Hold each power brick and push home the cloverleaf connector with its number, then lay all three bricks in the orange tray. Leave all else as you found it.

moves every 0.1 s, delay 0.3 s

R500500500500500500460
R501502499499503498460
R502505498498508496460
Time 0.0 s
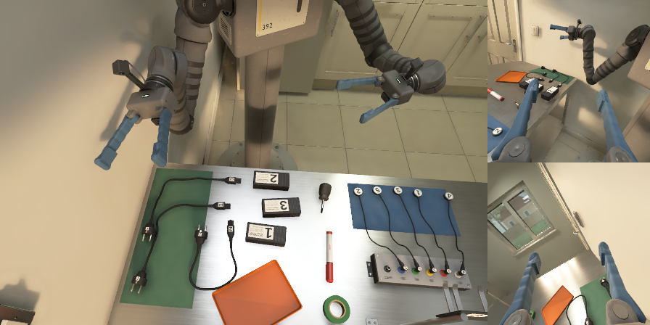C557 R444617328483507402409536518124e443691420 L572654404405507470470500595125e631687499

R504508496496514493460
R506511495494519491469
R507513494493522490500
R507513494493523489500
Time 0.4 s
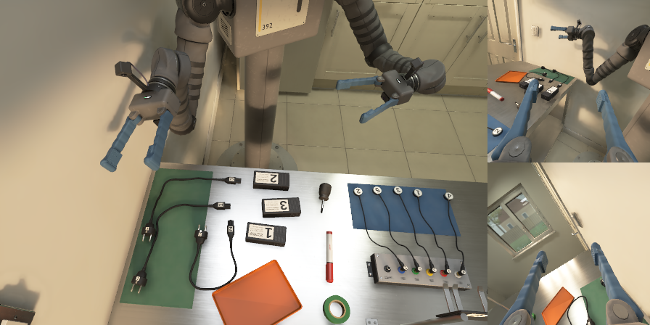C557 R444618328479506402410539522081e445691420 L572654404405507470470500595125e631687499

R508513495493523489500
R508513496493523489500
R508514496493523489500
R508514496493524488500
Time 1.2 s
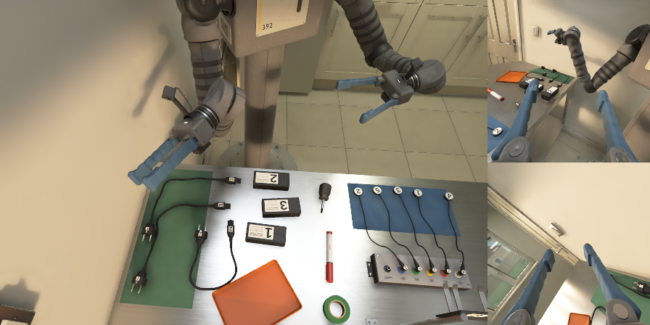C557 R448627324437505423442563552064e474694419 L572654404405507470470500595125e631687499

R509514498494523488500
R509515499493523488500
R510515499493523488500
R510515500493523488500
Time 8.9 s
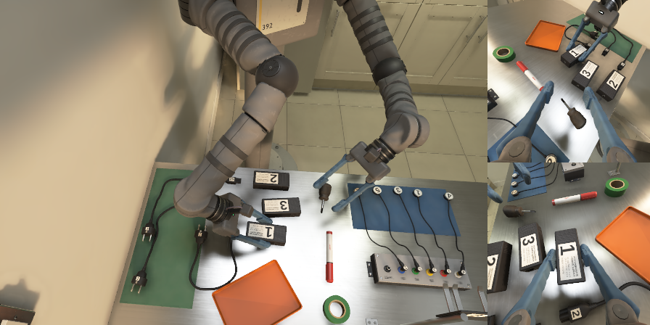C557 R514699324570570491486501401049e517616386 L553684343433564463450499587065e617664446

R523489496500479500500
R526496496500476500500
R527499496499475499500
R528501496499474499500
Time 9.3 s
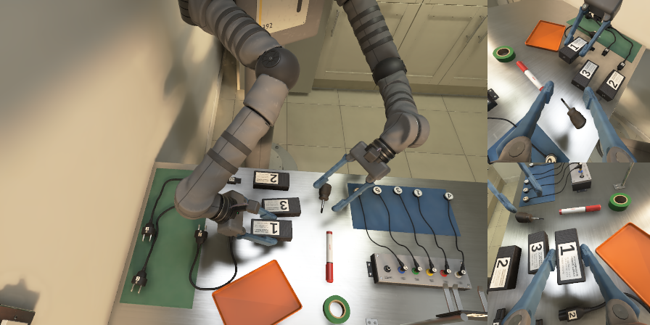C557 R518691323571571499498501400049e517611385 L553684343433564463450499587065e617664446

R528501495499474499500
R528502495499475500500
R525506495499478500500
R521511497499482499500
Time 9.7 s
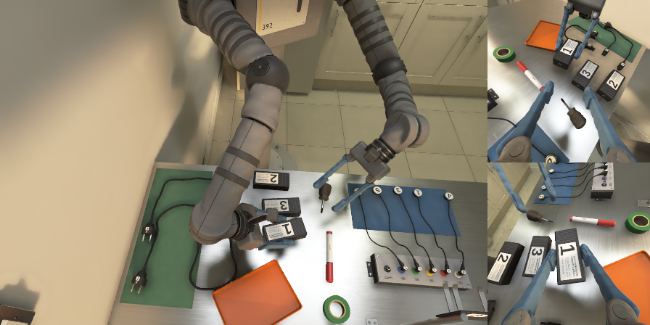C557 R527691322568571519526501403049e511614382 L553684343433564463450499587065e617664446

R513518498500488499500
R507523499500493499500
R503522499
R502517500500499499515
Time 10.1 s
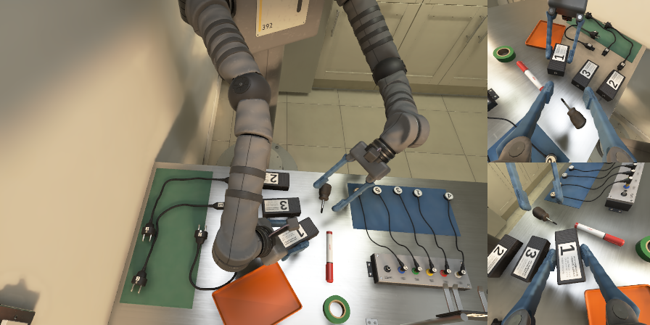C557 R534694320561571535549501413049e501621378 L553684343433564463450499587065e617664446

R501511500
hold
hold
hold
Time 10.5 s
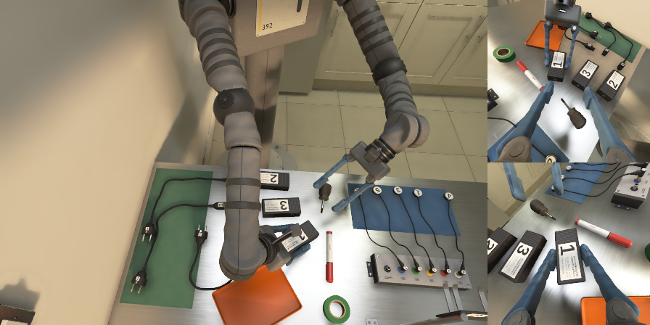C557 R536700320560571538553501415049e492630376 L553684343433564463450499587065e617664446

hold
hold
hold
hold
R500489500 L499500499
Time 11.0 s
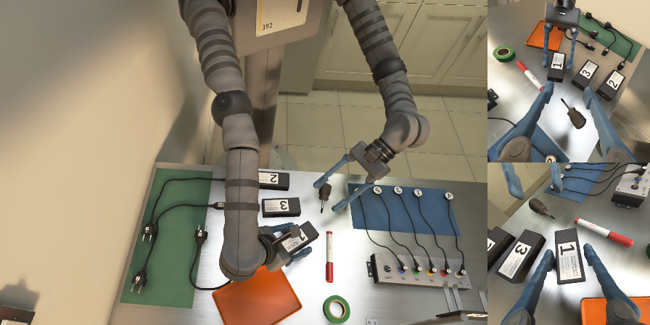C557 R536701320561570537552500415064e491631376 L553684343433564463450499587065e617664446

R499478500 L499501498
R493469503499502501500 L498502495500499499500
R484468507499505502478 L496503493
R469475515499509503500 L494504489501499498500
R455483522499512504500 L492505486
R443492528499515506500 L491506482501499498500
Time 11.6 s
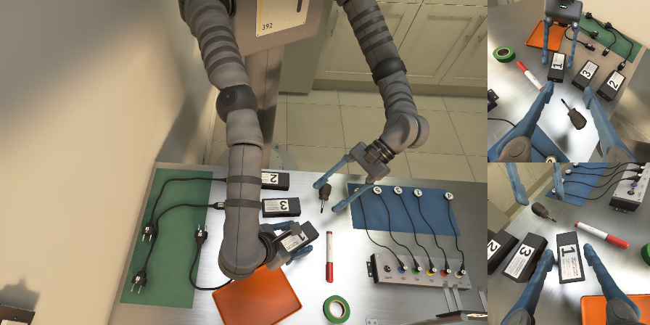C557 R535696320561570537552500414064e496626376 L553684343433564463450499587065e617664445

R436497531500517507500 L490507479501499497500
R432500533500518507500 L489507477501499497500
R430502533500518507500 L488507477501499496500
R429502533499518507500 L489507479501499497500
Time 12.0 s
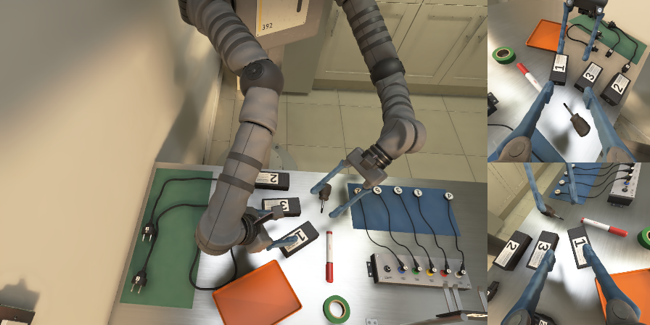C557 R523690326563573527541500409050e510614381 L551686339435566463450499586065e614662442

R430503533499518507500e499502500 L490506481501498497500
R434503531499517506500e495504497 L492505484
R441503528500516505500e492506495 L494504487501499498500
R454502521500512504500 L496503491
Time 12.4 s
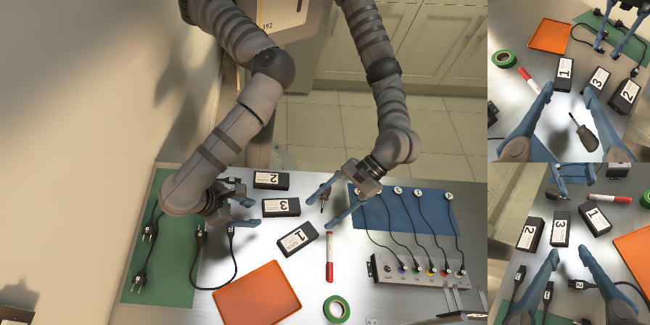C557 R502690336562577514521500402042e514610384 L547688332437569463449499586065e607657436

R468502515500509503500 L497502494
R482501508 L498501496500499499500
hold
hold
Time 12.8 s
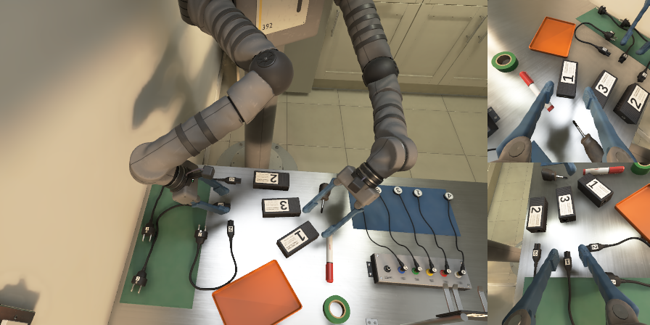C557 R483690345559581502503500400042e513611383 L545689327439570464448499586065e602653432

L500500500
hold
hold
R501506500 L499507499
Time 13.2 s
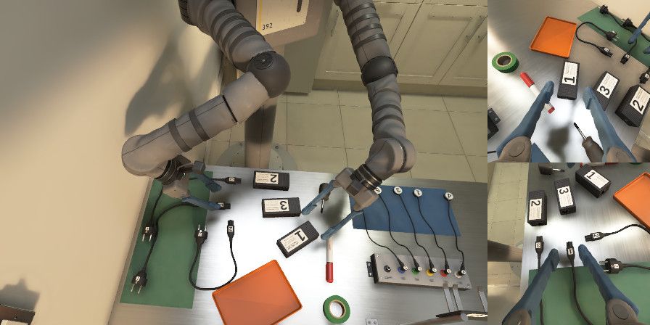C557 R478691347558582499499500400042e512611382 L544690326440571463448500585065e601653431

R502514500 L498514498
R503523500 L495524497
R504529500 L494529497
R504526500 L494526497
R503520500500500501460 L496520498500500500460
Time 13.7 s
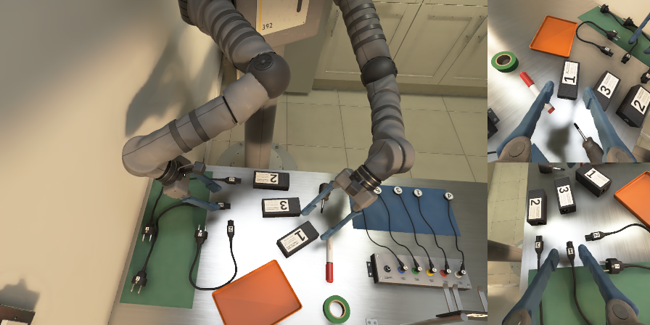C557 R479692347558582499499500400042e512612382 L544691326440571463448500585065e601653431

R502512500500500501460 L498512499500500500460
R501507500500500500460 L499506499500500500460
hold
L500501500
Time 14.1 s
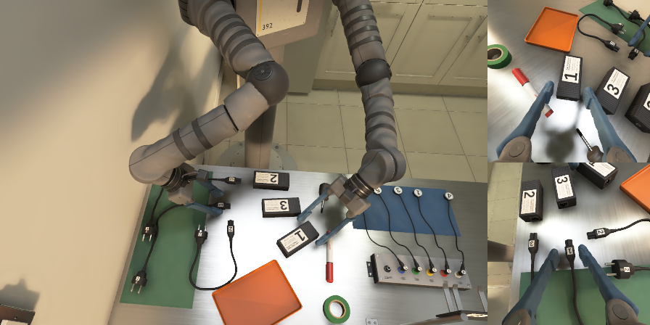C557 R480700347558582499499500400042e512618382 L542699325440571463448499585065e597655431

R500500501501500500476 L500500500500500500460
L500500500500500500490
L500500500500500500490
L500500500500500500490
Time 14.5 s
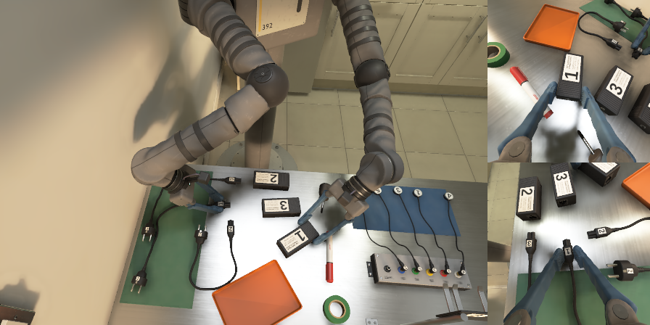C557 R480702346558582499499500400020e512619383 L542701325440571463448500585050e596655431

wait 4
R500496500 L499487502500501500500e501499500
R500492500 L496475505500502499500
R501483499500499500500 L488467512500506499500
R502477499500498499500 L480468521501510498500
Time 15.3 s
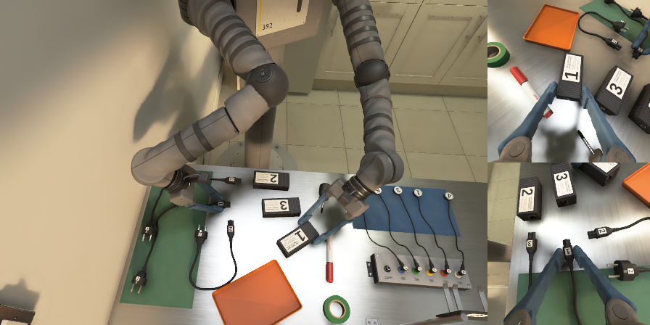C557 R480702347558582500499501400019e512619383 L542701325439571463448500585049e596655431

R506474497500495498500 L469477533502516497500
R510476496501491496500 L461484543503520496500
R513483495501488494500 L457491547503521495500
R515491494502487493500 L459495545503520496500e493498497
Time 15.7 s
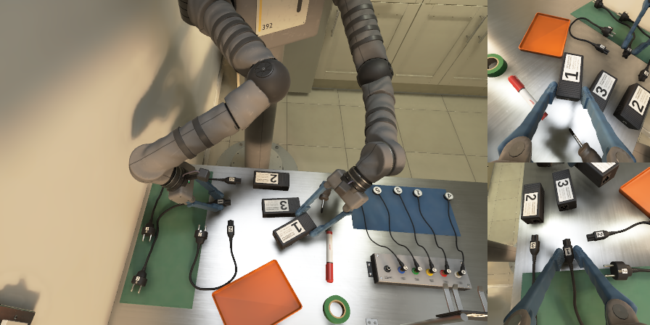C557 R480697346558582500500500400021e512616383 L538692329439572468454500589049e598653431

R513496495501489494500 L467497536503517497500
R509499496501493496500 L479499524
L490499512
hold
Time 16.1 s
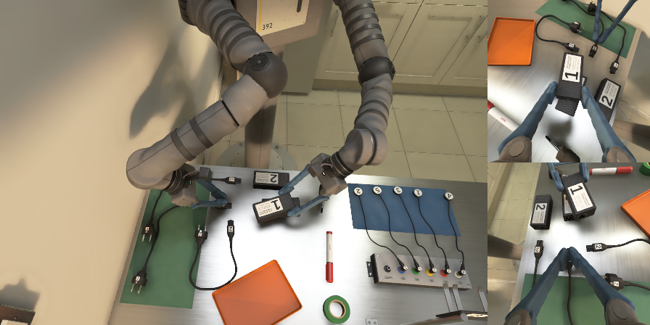C557 R484691345562578509512501401000e510611381 L525689343438576483474500596049e598652430

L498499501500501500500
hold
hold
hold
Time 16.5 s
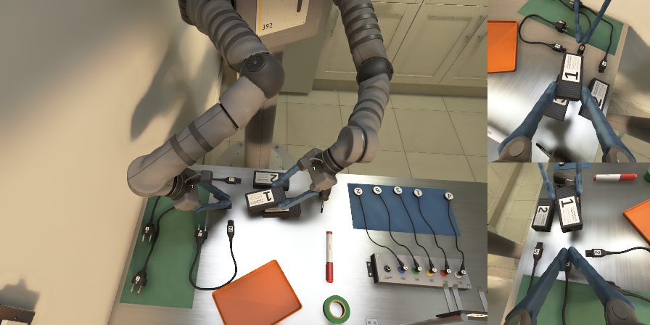C557 R486691344563576512517502401000e508611381 L522689347437577489480498598049e597652430

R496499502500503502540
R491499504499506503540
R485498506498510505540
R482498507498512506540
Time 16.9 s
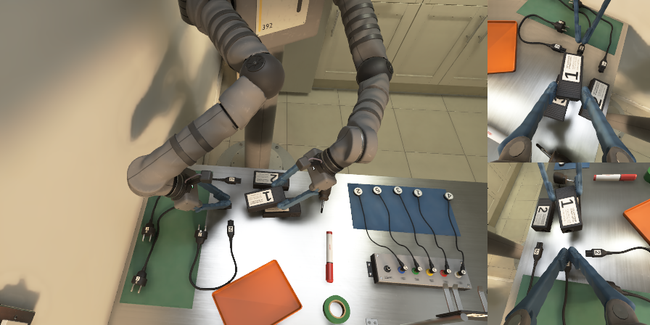C557 R486691344563576512517502401000e508611380 L522689347438577489481499598049e596651430

R483498506498511506536
R487498505499508505500
R492499503
R495499501500502502500
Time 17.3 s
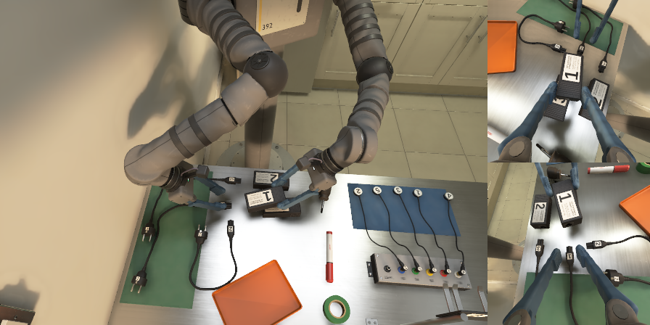C557 R481691346560580504506501400042e510610381 L522689347438577489481499598049e596651430

R498500501500501501500
hold
R500500500
hold
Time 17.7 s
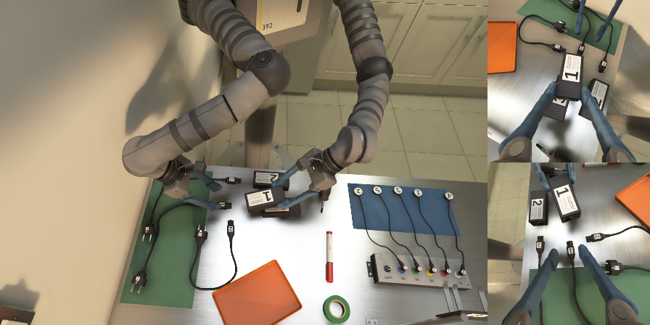C557 R479690347557582500501500400042e512610382 L522689347438577489481499598049e596651430

hold
R501506500
R503514500
R505524500
R506529500
R505526501
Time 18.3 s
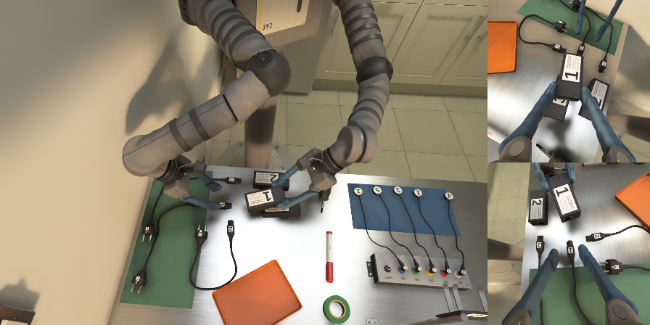C557 R479691347557582500500500400042e512611382 L522689347438577489481499598049e596651430

R504520501500500500460
R502512500500500500460
R501506500500500500460
R500503500500500500460
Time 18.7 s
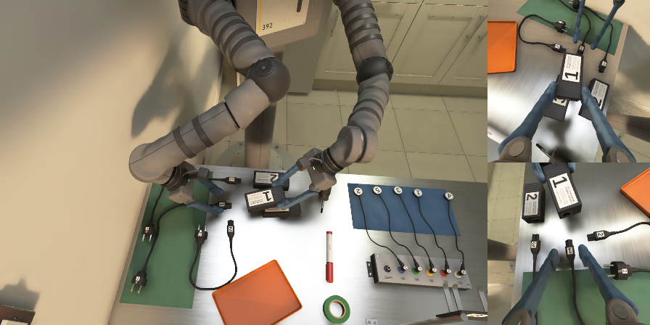C557 R480698347557582500501500400042e512616383 L522689347438577489481499598049e596651430

hold
hold
hold
hold
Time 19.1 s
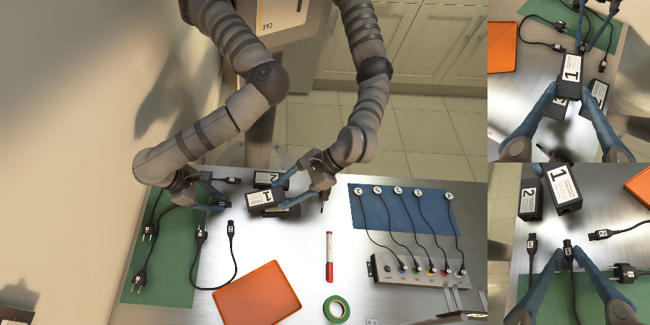C557 R481701347558582500501500400019e512618383 L522689347438577489481499598049e597651430

R500491500
R501480500500499500500 L499500501
R504472498500497498500
R508471496501493496500 L499499502
R511478494502490494500 L499499501
R513486493502487493500 L499499501500501500500
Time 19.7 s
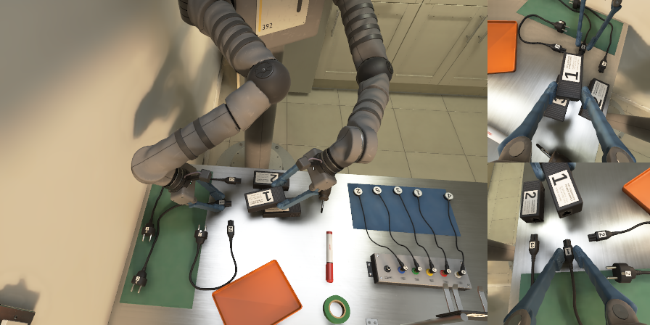C557 R481698347557582501501500400019e512616383 L521689347438577489481499598049e596652430

R512493494502488494500 L499500501
R510498495501491495500
R508499497 L499499501
R507499499
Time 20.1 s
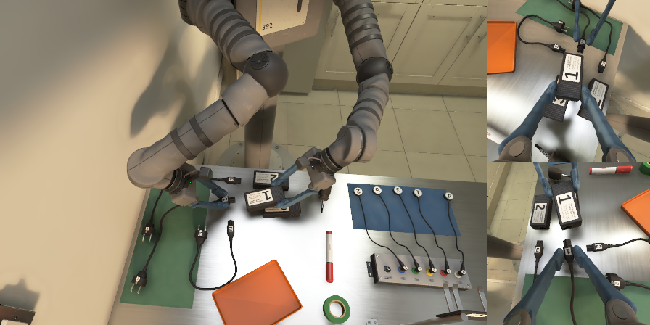C557 R484691345562578508512501401019e510610382 L521689348438577489481499598049e597652430

R506499501
R506500501
Re504503502
R502500500
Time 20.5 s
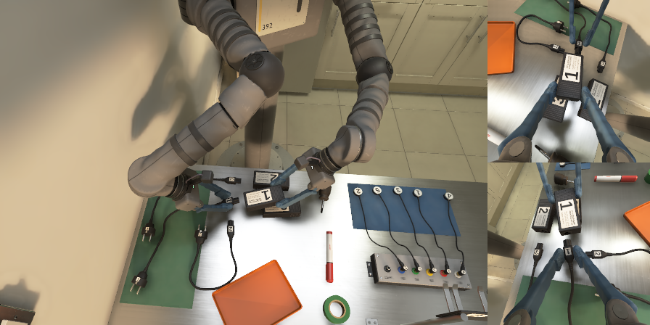C557 R487691344564576513518502402019e508610380 L521689348438578489482499598049e596652430

hold
hold
hold
hold
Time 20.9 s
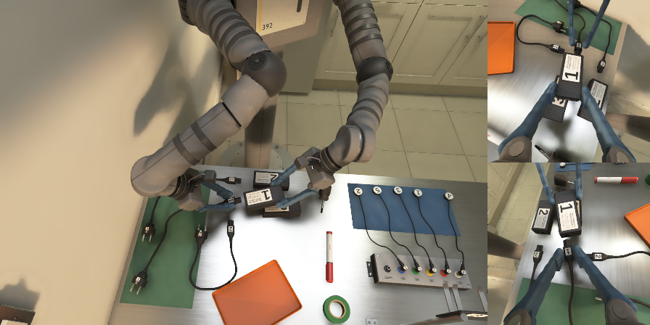C557 R488691344564576513518502402019e509610381 L521689348438578489482499598049e596651430

R501499499
R503499499500501499500
R504499499
R505499500
R505499501500501500500
R505499501
R504499501
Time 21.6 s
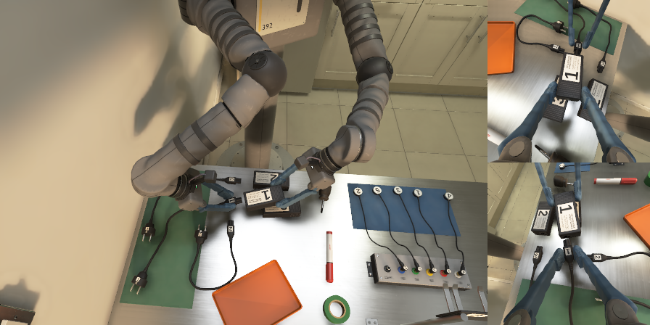C557 R489691344564576512517501401019e509610381 L521689348438578489482499598049e596652430

R504499500
R504500501
R505500501
L500500500
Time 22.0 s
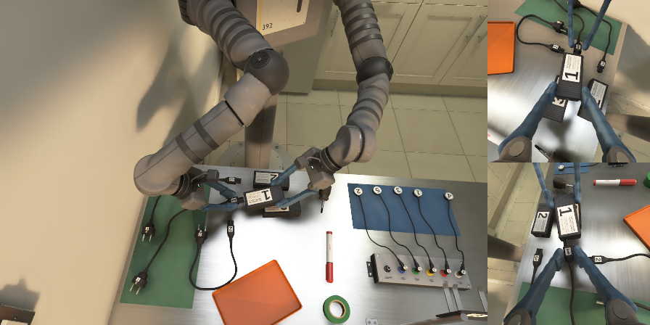C557 R490691344564576512516501401019e511609382 L521689348438578489482499598049e596652430

hold
hold
hold
R505499501
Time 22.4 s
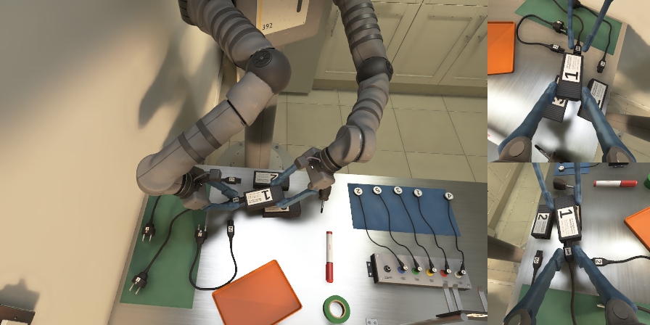C557 R492691345564576512516501401019e512609382 L521689348438578489482499598049e596652430

R510498502
R514498503
R517498503
R519498504
R521498504
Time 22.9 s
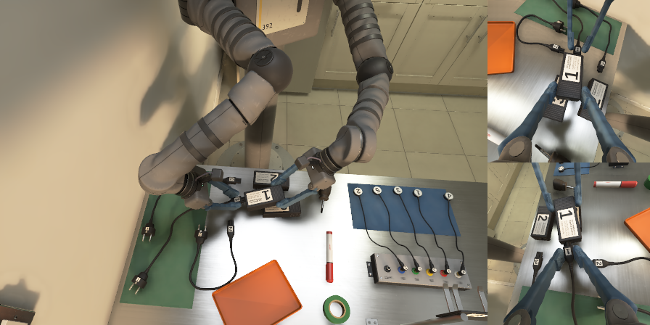C557 R493690345564576511516501401019e513609383 L521689348438577490482499598049e597651430

R521498504
R519498504
R517499504
hold
